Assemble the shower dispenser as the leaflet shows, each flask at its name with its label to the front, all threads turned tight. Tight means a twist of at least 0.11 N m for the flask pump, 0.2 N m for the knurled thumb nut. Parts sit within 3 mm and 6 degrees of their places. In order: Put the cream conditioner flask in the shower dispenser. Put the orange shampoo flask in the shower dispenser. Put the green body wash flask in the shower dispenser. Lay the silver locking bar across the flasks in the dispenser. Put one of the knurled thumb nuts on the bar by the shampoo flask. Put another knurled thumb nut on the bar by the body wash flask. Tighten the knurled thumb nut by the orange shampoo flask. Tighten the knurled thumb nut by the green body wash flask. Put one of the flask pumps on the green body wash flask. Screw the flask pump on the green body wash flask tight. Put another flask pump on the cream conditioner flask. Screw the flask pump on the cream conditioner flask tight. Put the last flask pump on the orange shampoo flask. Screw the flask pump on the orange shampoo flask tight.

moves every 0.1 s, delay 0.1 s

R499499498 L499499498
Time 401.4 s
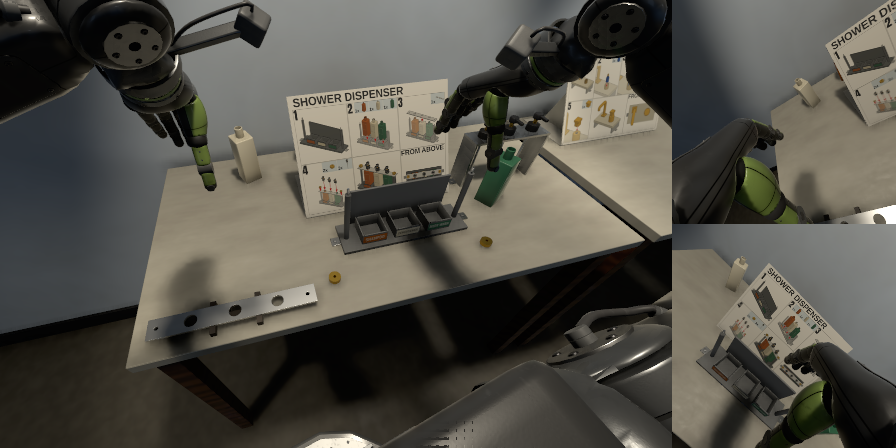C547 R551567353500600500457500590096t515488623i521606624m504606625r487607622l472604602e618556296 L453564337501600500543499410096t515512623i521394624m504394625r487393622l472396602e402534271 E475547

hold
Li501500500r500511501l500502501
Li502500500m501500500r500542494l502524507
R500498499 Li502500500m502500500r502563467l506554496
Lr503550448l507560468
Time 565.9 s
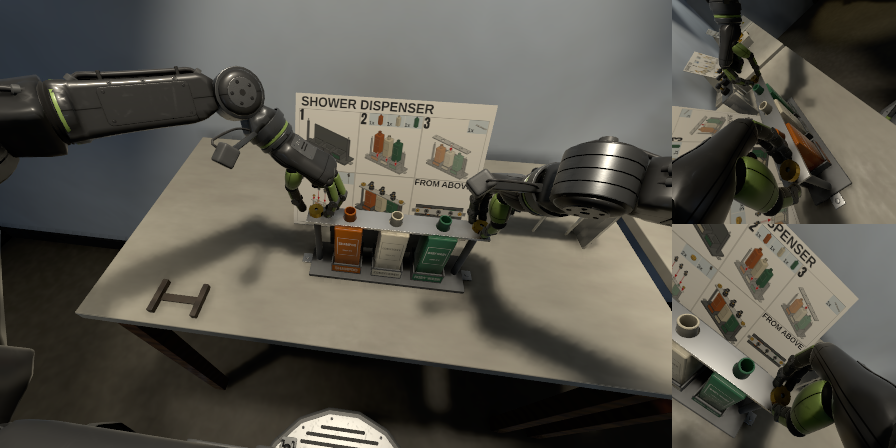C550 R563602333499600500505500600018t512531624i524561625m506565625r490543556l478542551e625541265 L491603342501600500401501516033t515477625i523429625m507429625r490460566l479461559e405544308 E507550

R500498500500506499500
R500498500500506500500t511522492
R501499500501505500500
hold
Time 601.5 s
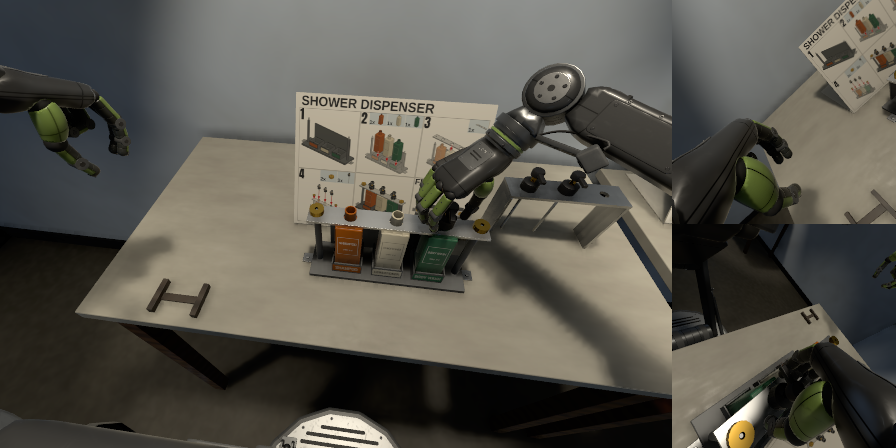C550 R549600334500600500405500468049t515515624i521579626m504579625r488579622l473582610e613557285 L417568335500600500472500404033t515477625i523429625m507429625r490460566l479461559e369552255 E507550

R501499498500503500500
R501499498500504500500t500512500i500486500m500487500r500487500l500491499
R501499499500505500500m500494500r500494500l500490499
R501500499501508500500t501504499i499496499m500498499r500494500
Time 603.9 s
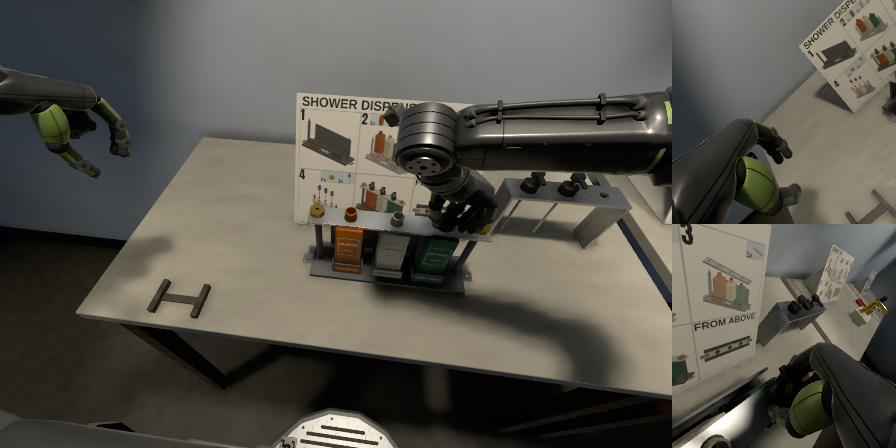C550 R549601335500600500595500531023t515528624i521566626m504567626r487559622l472561609e594537297 L417569335500600500472500404033t515477625i523429625m507429625r490460566l479461559e370552255 E507550

Rt502518495
R501498498500500500500t501514496i499489497m500493497
Ri499490497
Rt501512497i499491498m500494498
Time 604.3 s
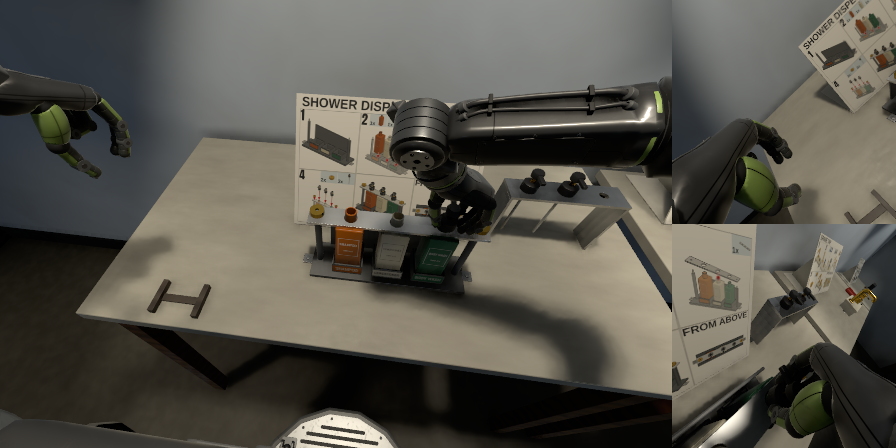C550 R549601335500600500596500527024t515528624i521566626m504567626r487559622l472561609e591535297 L418569335500600500472500404033t515477625i523429625m507429625r490460566l479461559e369552255 E507550

R500498499500499500500t500505499i500497499m500498499
Rt500499500i500501500m500501500r500501500l500501500e498494499
R501498499500499500500t500497500i500503500m501503500r500503500l500503500
Rt500495500i500504500m501505500r500506500l500506500
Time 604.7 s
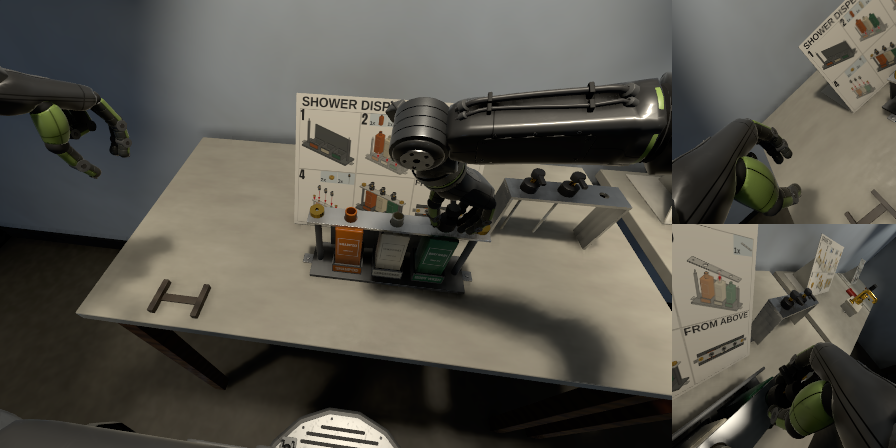C550 R548601335500600500596500528027t515526624i521568626m504568626r487560622l472562609e591534297 L417569335500600500472500404033t515477625i523429625m507429625r490460566l479461559e369552255 E507550

Rt500487500i500513499m500513499r500516500l500515501
R501500499500499500500t500490500i500511499m500509499l500514501
Ri500506500r500510500l500512500
Rt500499500r500506500
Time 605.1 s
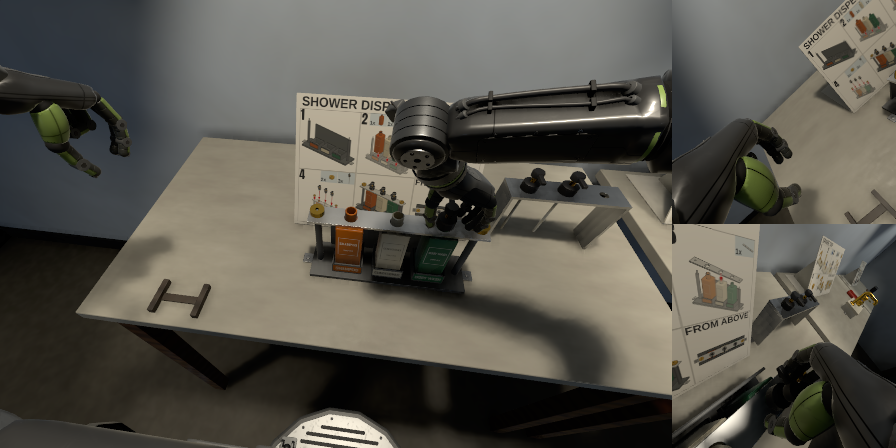C550 R549601335500600499596500529049t515515624i521579625m504579625r487575622l472577610e591534297 L418569335500600500472500404033t515477625i523429625m507429625r490460566l479461559e369552255 E507550

R501499499500498500500
R501499499500496500500
R501499498501492501500
R501499498500485501500
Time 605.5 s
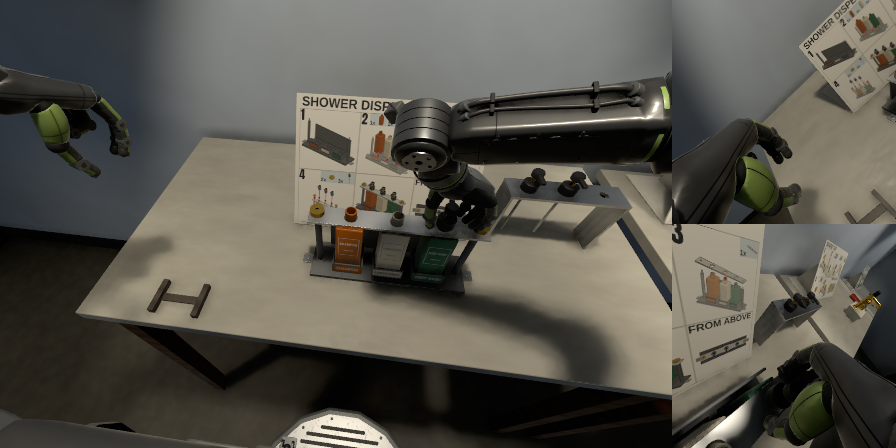C550 R549601335500600499594500534049t515515624i521579626m504579625r487579622l472581610e591534297 L418569335500600500472500404033t515477625i523429625m507429625r490460566l479461559e369552255 E507550

R501499499500469500500e519493487
R500499499500453500500
R501499497500444500500
R501500497500443501500e543507465
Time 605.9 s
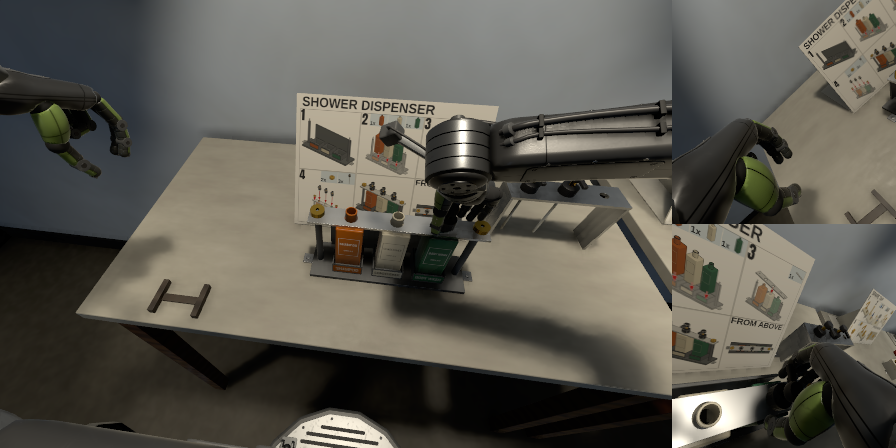C550 R548601335500600499563500578049t515515624i521579626m504579625r487579622l472581610e600532291 L418569335500600500472500404033t515477625i523429625m507429625r490460566l479461559e370552255 E507550

R501499498500445501500
R501499498500446500500
R501499498500452500500e526509470
R501499499500458501500
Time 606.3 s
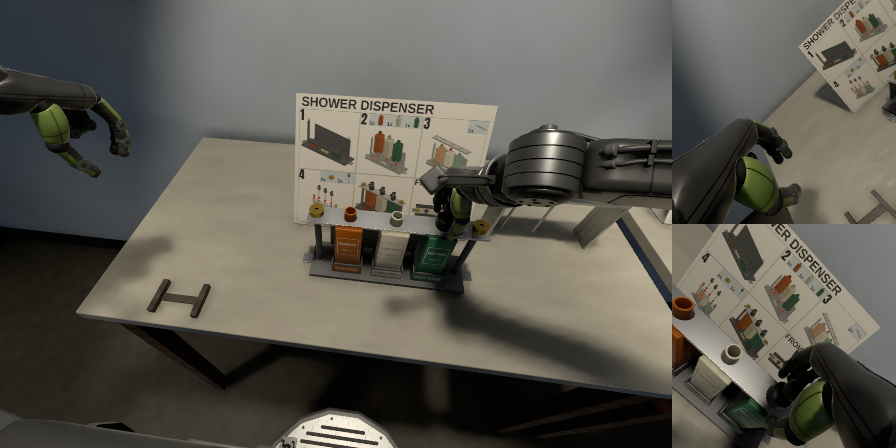C550 R548601335501600499485501599049t515515624i521579626m504579625r487579622l472581610e617536277 L417569335500600500472500404033t515477625i523429625m507429625r490460566l479461559e369552255 E507550

R501499499500462502500
R502500499500464501500
R502499499500465501500
R501499499500465501500e501517504
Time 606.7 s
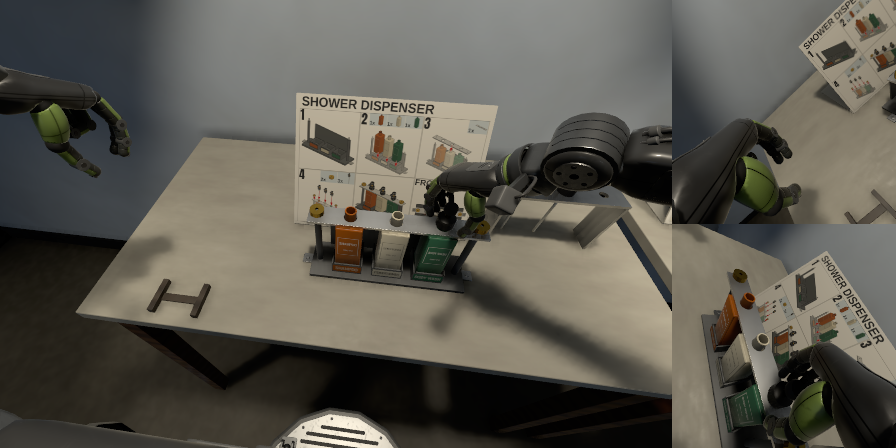C550 R548601334501600500434501575049t515515624i521579626m504579625r487579622l472581610e623539270 L417569335500600500472500404033t515477625i523429625m507429625r490460566l479461559e369552255 E507550

R501499499500464500500e499527509
R501500499500459500500e495537515
R501500499499455500500e488538523
R501500499499450500500
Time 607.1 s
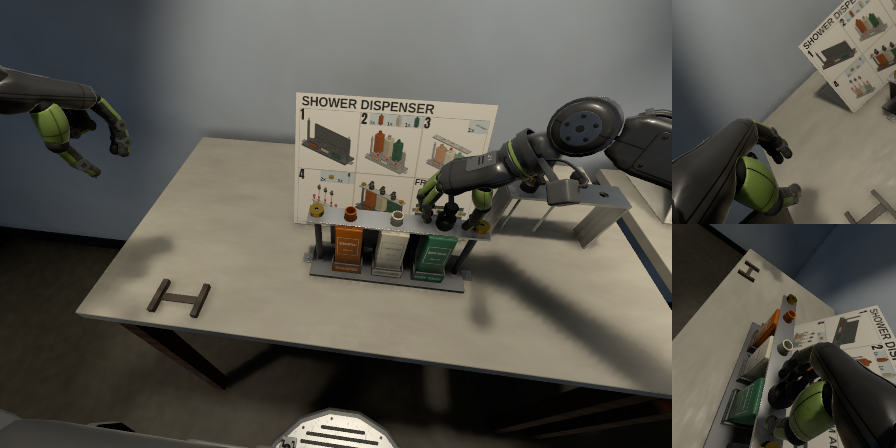C550 R549600334501600500403501526049t515515624i521579626m504579625r487579622l472581610e622550273 L417569335500600500472500404033t515477625i523429625m507429625r490460566l479461559e369552255 E507550

R501500499500447500500
R500498500500462501500
R500499499500485500500
hold
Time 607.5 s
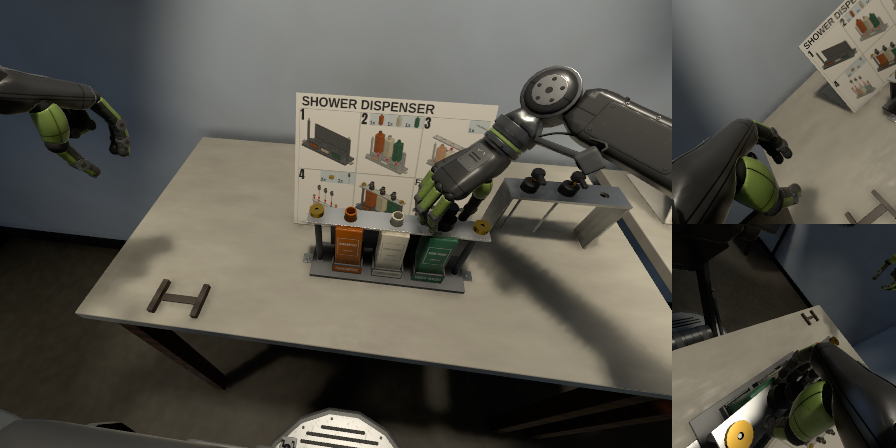C550 R549600334499600500406499465049t515515624i521579626m504579625r487579622l472581610e613558285 L417569335500600500472500404033t515477625i523429625m507429625r490460566l479461559e369552255 E507550

R502499498
hold
hold
hold
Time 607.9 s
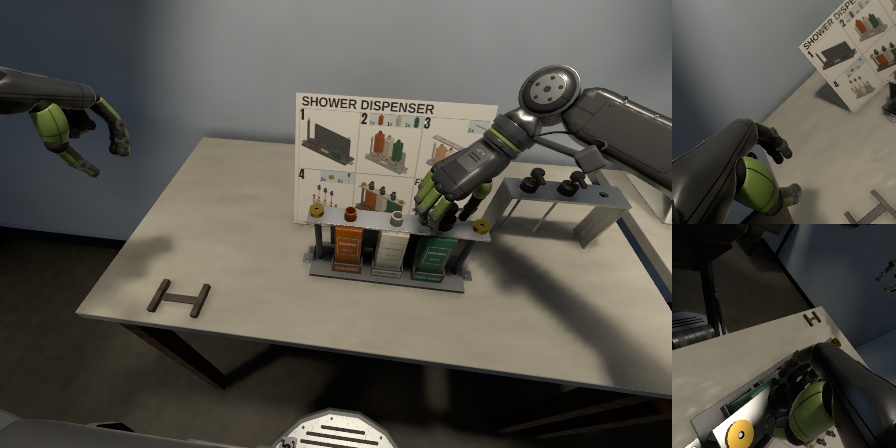C550 R549600334500600500406500465049t515515624i521579626m504579625r487579622l472581610e612557285 L417569335500600500472500404033t515477625i523429625m507429625r490460566l479461559e369552255 E507550

R501499500
hold
hold
R501499499500501500500t500505500i500495499m500497500r500496500l500498500
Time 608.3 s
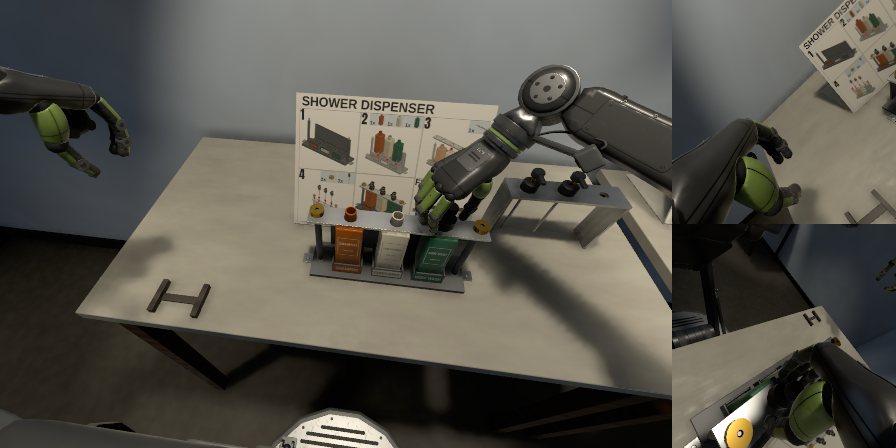C550 R549600335500600500406500465049t515515624i521579626m504579625r487579622l472581610e612557285 L417569335500600500472500404033t515477625i523429625m507429625r490460566l479461559e369552255 E507550

R501499499500502500500t500513500i500487499m500488500r500488500l500489500
R501500499500503500500i500487500r500487500
R500500499500505500500t500511500i500488500m500488500r500487499l500490500
R500499498500509500500t500502500i499500500m499500500r500496499
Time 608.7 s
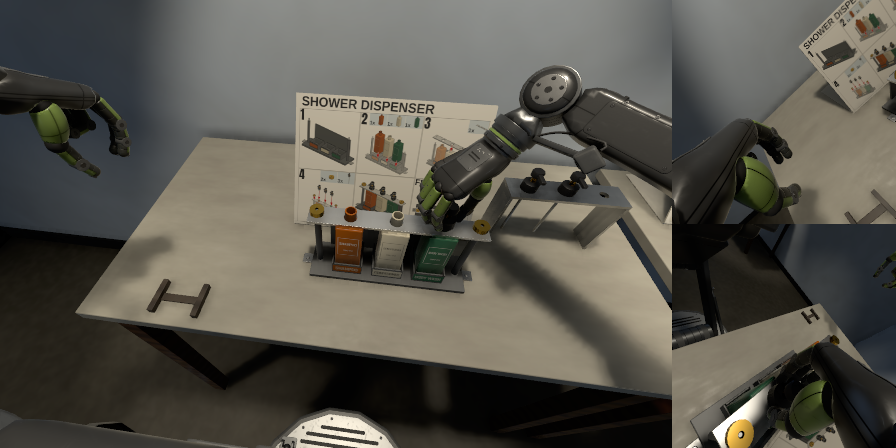C550 R549600335500600500405500468027t515526625i522567626m504569625r487567622l472571610e612557285 L417569335500600500472500404033t515477625i523429625m507429625r490460566l479461559e369552255 E507550

R501499498501516500500t501511497i499497498m500500499
R501500499501529500500t503522493i499492497m500498498e517494481
R501500499500539500500t503524491i499487496m500494498
R501499499501533501500i499486496m500493498
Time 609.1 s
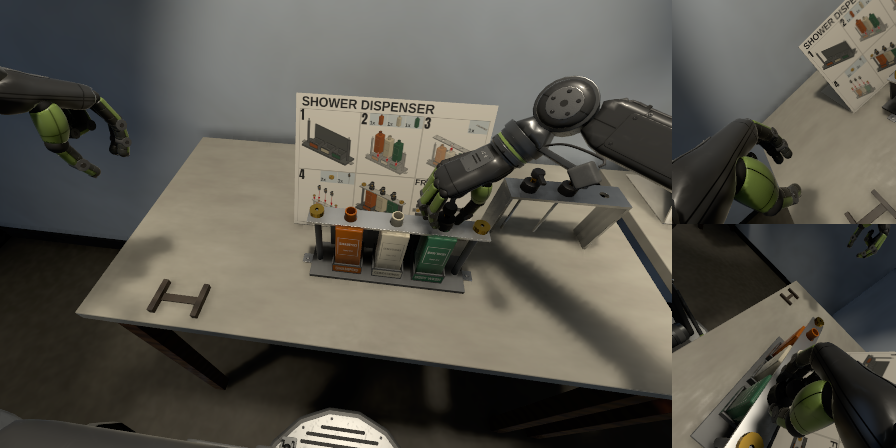C550 R549601335501600500400501502024t515530624i521568625m504569625r487565621l472567610e617556280 L417569335500600500472500404033t515477625i523429625m507429625r490460566l479461559e369552255 E507550

R500499498501521501500t503526490i499481494m501489497r500497500l500497500
R500499499500515500500
R500499500500515500500
R500499499500515500500
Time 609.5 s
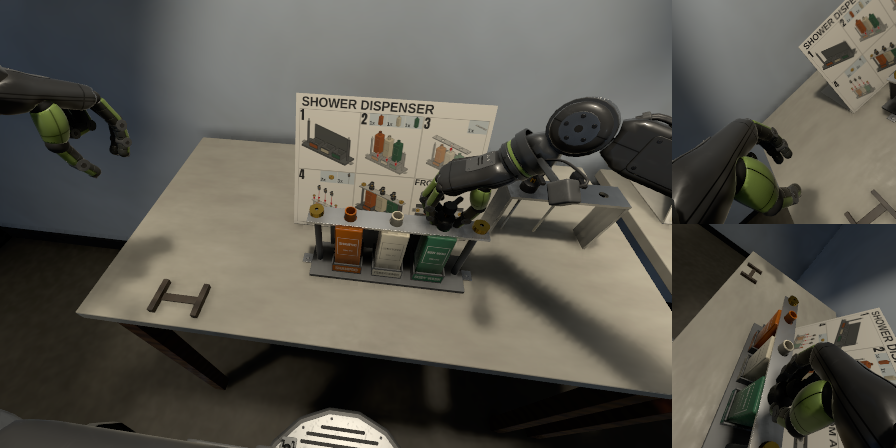C550 R548601335500600500406500534023t515530624i521568625m504569625r487562621l472564610e622555274 L417569335500600500472500404033t515477625i523429625m507429625r490460566l479461559e369552255 E507550

R501499498500514500500
R501499499500520500500
R501499499500531500500
R500499499500538499500
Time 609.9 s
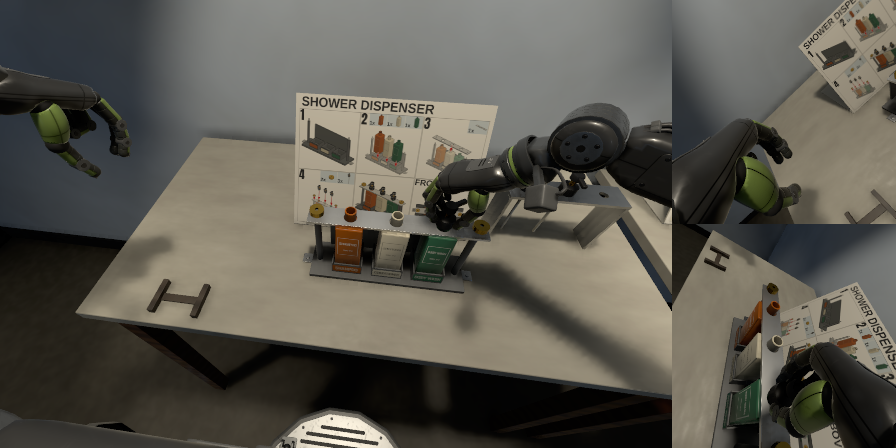C550 R549601335500600500420500560023t514530624i521567625m504568625r487562621l472564610e624553271 L417569335500600500472500404033t515477625i523429625m507429625r490460566l479461559e369552255 E507550

R499499499501541499500
R499499499501542500500
R500499500500544500500
R500498501500547500500
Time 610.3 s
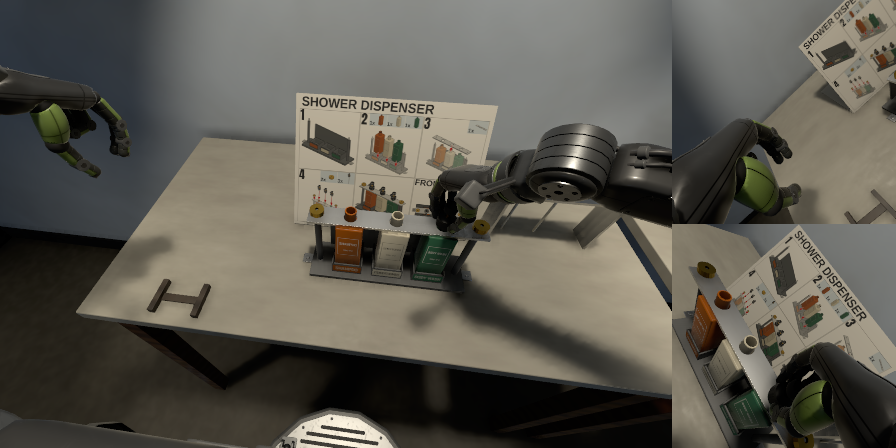C550 R548601335500600500470501595023t514530624i521567625m504568625r487562621l472564610e623551272 L417569335500600500472500404033t515477625i523429625m507429625r490460566l479461559e369552255 E507550

R500498500501548500500
R500498500501549500500e469494535
R500498500500548499500
R501498500500548499500e462490533
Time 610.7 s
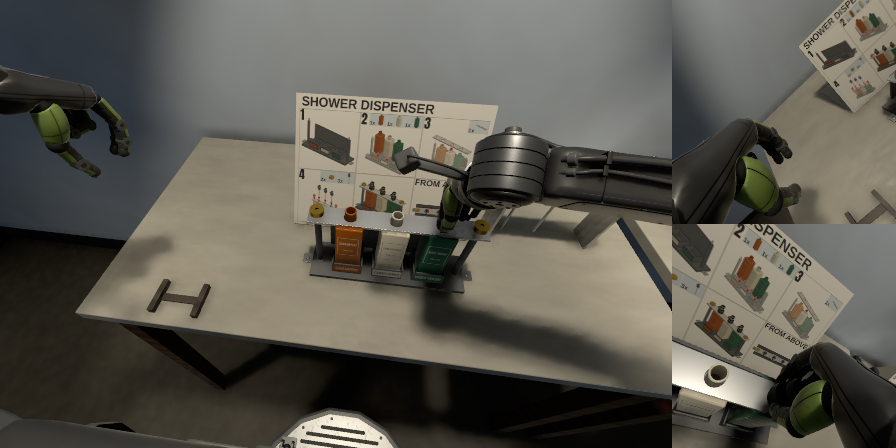C550 R548601335499600500540500592023t514530624i521567625m504568625r487562621l472564610e613550284 L417569335500600500472500404033t515477625i523429625m507429625r490460566l479461559e369552255 E507550

R501498499500538499500e469482523
R501498499500526499500e478482514
R502498499500519500500e482483509
R502498499500517500500e485485507
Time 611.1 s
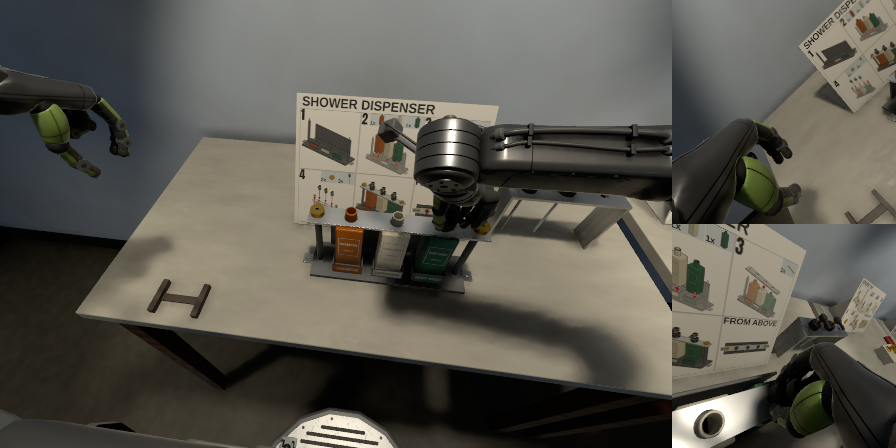C550 R548601335500600500580500560023t513530624i521567625m504569626r487562621l472564610e601544294 L418569335500600500472500404033t515477625i523429625m507429625r490460566l479461559e370552255 E507550

R502498499500517500500e486487506
R502498499500517500500e484487506
R502498499500514500500t507527490m500489496
R502498498500509500500e491493503
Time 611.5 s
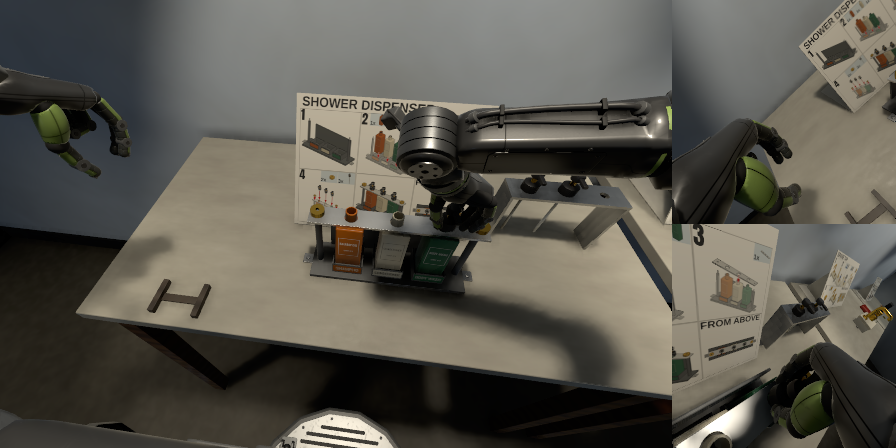C550 R548601335500600500592500539023t511529624i521566625m504569626r487562621l472564610e594538296 L418569335500600500472500404033t515477625i523429625m507429625r490460566l479461559e370552255 E507550

R502498498500507500500
R502498498500506500500t509526490i499484495e494495502
R501499498500498500500
hold
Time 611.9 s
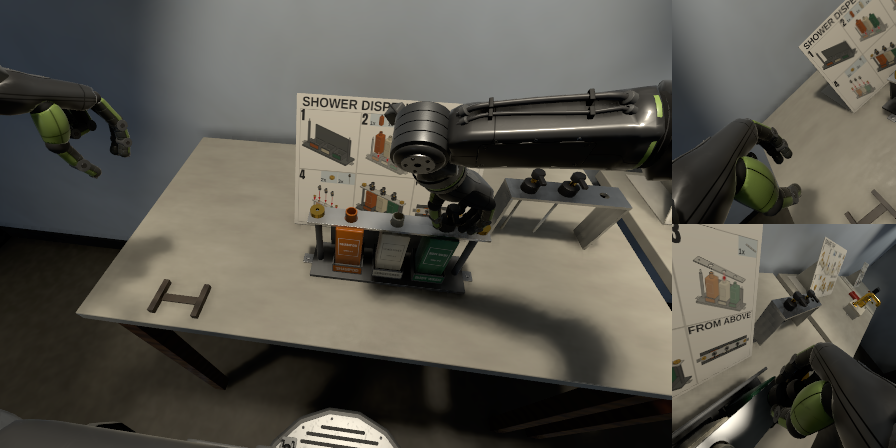C550 R548602335500600500595500531023t512529624i522566625m504569626r487562621l472564610e592536297 L418569335500600500472500404033t515477625i523429625m507429625r490460566l479461559e370552255 E507550

hold
hold
hold
R501499499500505500500
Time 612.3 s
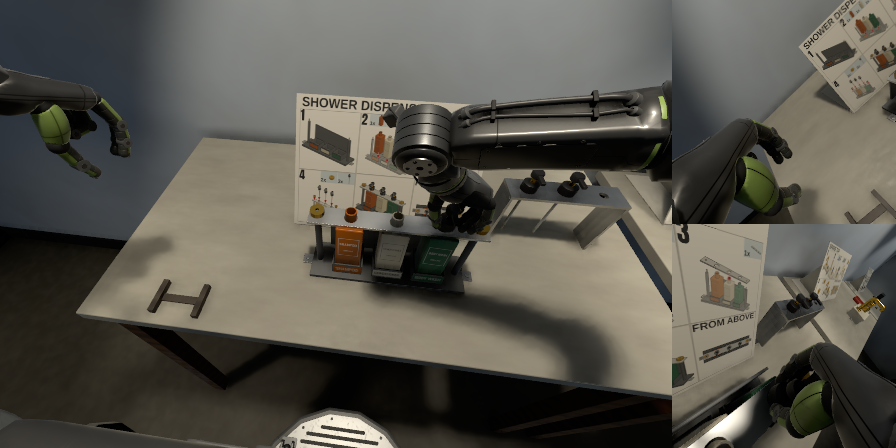C550 R548602335500600500594500535023t514529624i522567625m504568625r487562621l472564610e592536297 L418569335500600500472500404033t515477625i523429625m507429625r490460566l479461559e369552255 E507550

R501499499500508500500
hold
R501498499500502500500
Rt509526491
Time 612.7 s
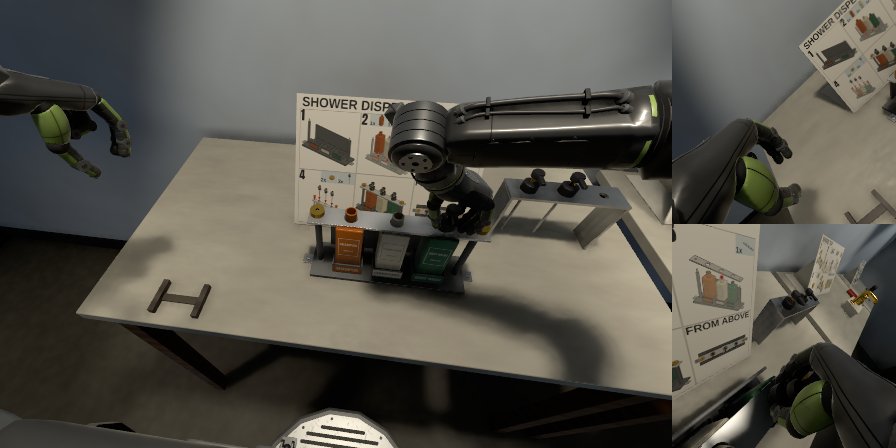C550 R548602335500600500596500528023t513529624i522567625m504569626r487562621l472564610e591536298 L418569335500600500472500404033t515477625i523429625m507429625r490460566l479461559e369552255 E507550

hold
hold
hold
hold
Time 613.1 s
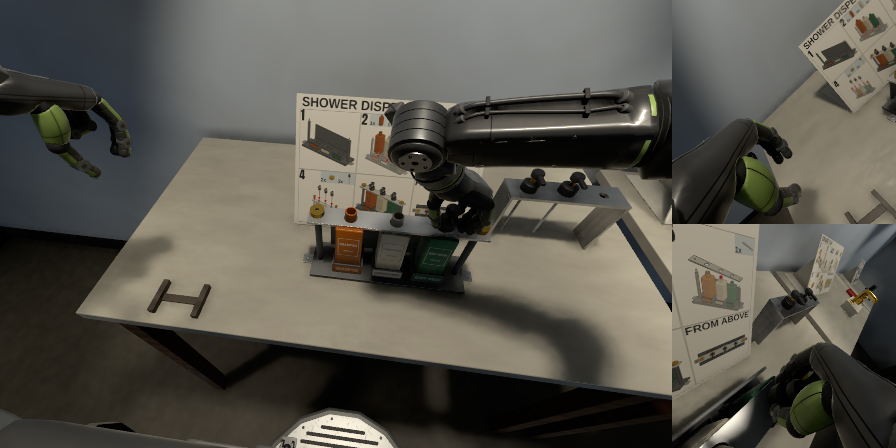C550 R548602335500600500596500528023t513529624i522566625m504568626r487562621l472564610e591536298 L418569335500600500472500404033t515477625i523429625m507429625r490460566l479461559e369552255 E507550

R501498498
Rt509525491
hold
hold
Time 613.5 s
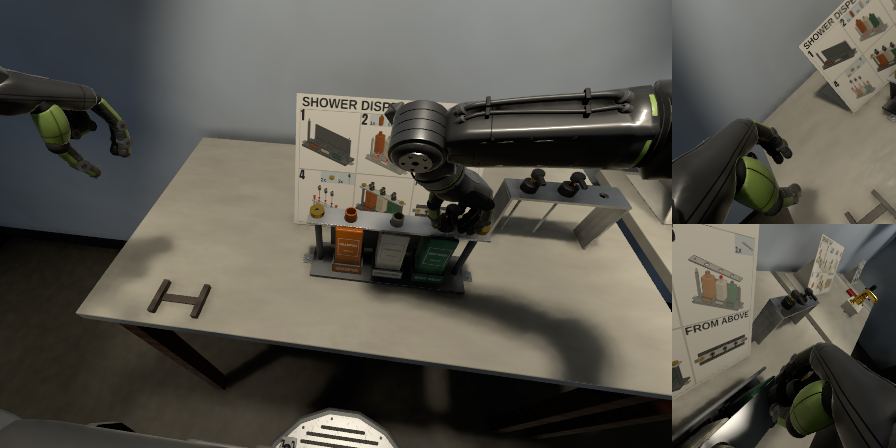C550 R548601335500600500596500528023t514529624i522567625m504568625r487562621l472564610e591536298 L418569335500600500472500404033t515477625i523429625m507429625r490460566l479461559e369552255 E507550

Rt505513497i499492498m500495498
Rt499500500i500499500m500500501
Rt500498500i500502500m500502500r500502500l500502500
R501498499t500497500i500504500m500504500r500505500l500505500
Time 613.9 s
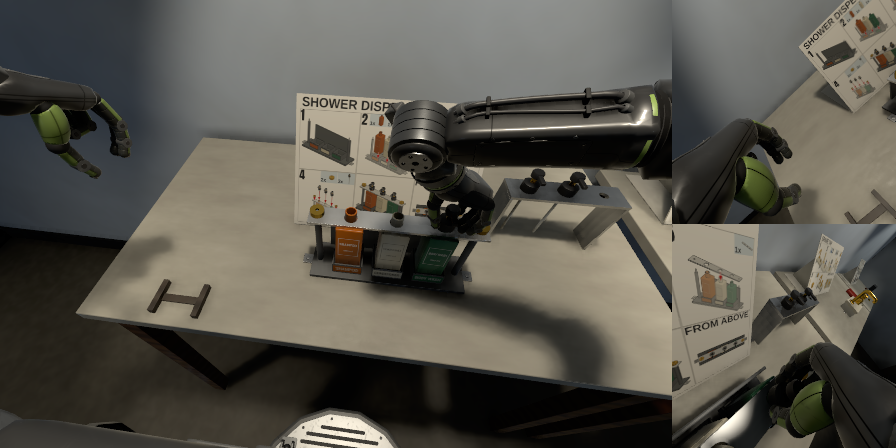C550 R548601335500600500596500528026t513527624i522567626m504569626r487562621l472564610e591536298 L418569335500600500472500404033t515477625i523429625m507429625r490460566l479461559e369552255 E507550

Rt501489500i500511500m500509499r500510500l501512500
Rt502488500i499511500m500509500r500511500l500512500
Rt501492500i499506500m500505500r500511500l500511499
Rt501497500m500501500
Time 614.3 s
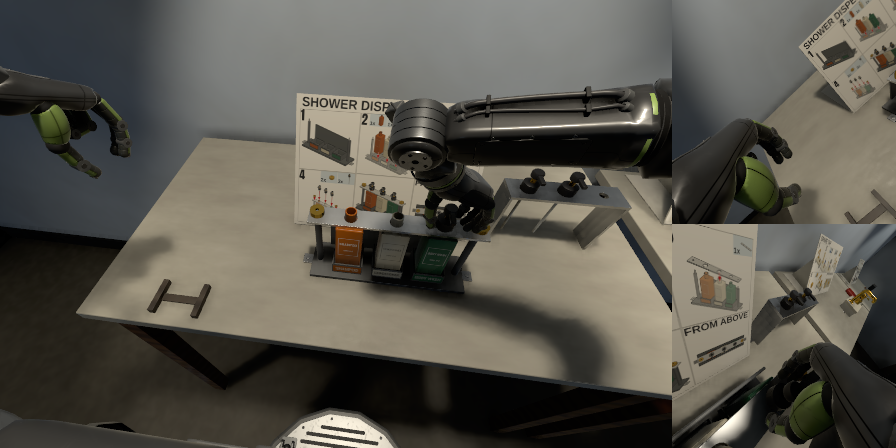C550 R548601335500600500596500527047t514517624i522578626m504578626r487573621l472577610e591536298 L418569335500600500472500404033t515477625i523429625m507429625r490460566l479461559e369552255 E507550

Rl500502500
Ri500499500
hold
hold
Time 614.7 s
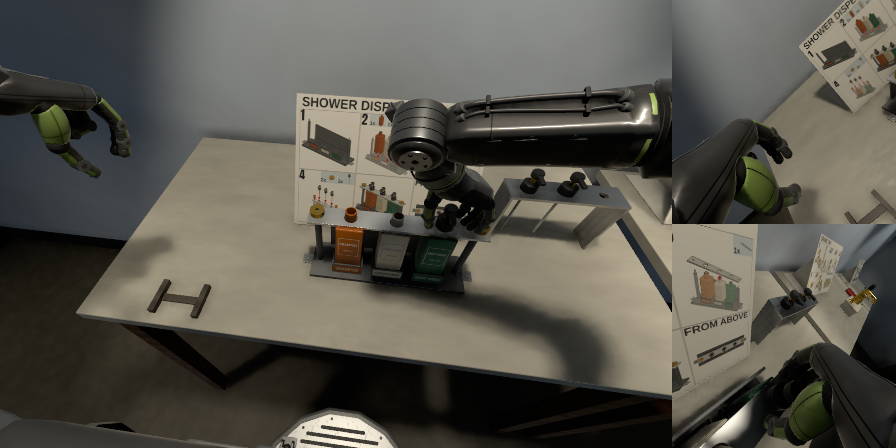C550 R548601335500600500596500527048t515515624i521578626m504578626r487578621l472580609e591536298 L417569335500600500472500404033t515477625i523429625m507429625r490460566l479461559e369552255 E507550

hold
hold
R501500498
hold
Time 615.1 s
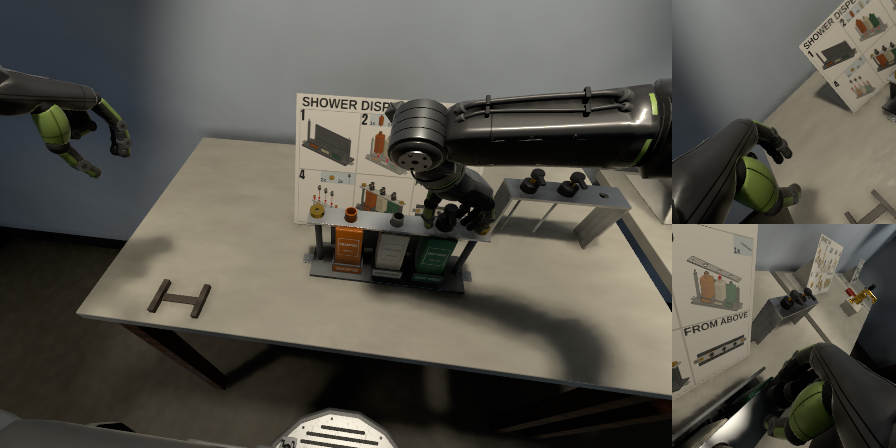C550 R548601335500600500596500527048t515515624i521578626m504578626r487578621l472580610e591536298 L418569335500600500472500404033t515477625i523429625m507429625r490460566l479461559e369552255 E507550

hold
hold
R501488499t500501500m500499500e496484497
R501476499e495471493
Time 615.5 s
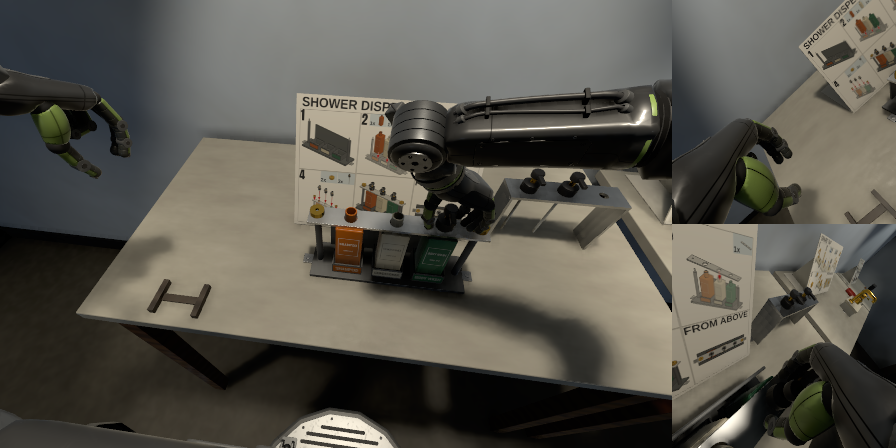C550 R548601335500600500596500527048t515515624i521578626m504578626r487578621l472580610e591536298 L418569335500600500472500404033t515477625i523429625m507429625r490460566l479461559e369552255 E507550

R501469499e495469491
R503469500e499478491
R512476503e507488490
R524484506500499500500
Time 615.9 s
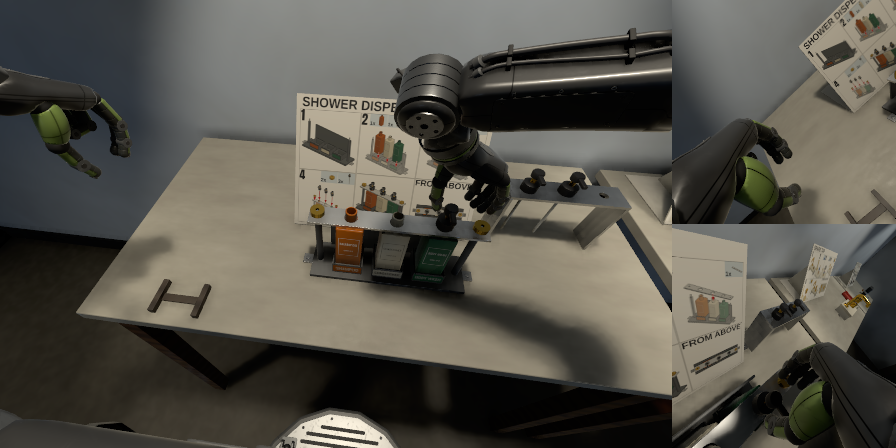C550 R549588336500600500596500528047t515516624i521578626m504578626r487578621l472580610e590524294 L418569335500600500472500404033t515477625i523429625m507429625r490460566l479461559e370552255 E507550

R538488511500498500500
R548489514500497500500
R555491516500497500500
R558493518500497500500e527504480
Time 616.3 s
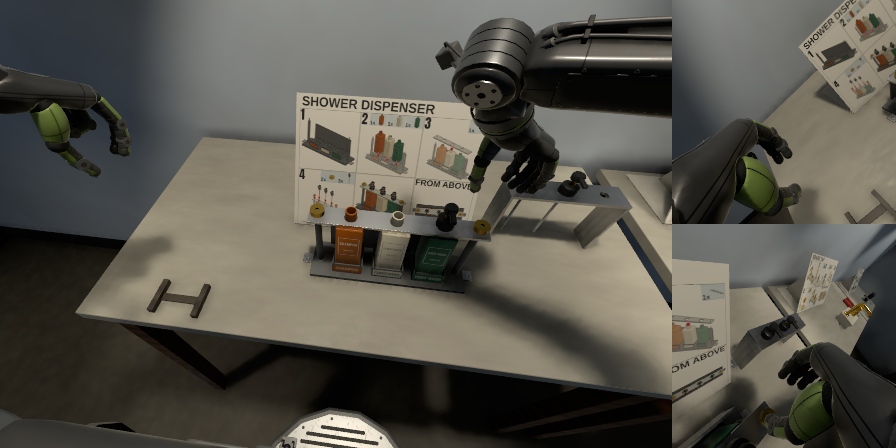C550 R566583341500600500595500531047t515516624i521578626m504577626r487578621l472580610e600524287 L418569335500600500472500404033t515477625i523429625m507429625r490460566l479461559e369551255 E507550

R558496519e523505482
R557500520501497500500e519508485
R557506521e517512488
R557510521501497499500e513513492
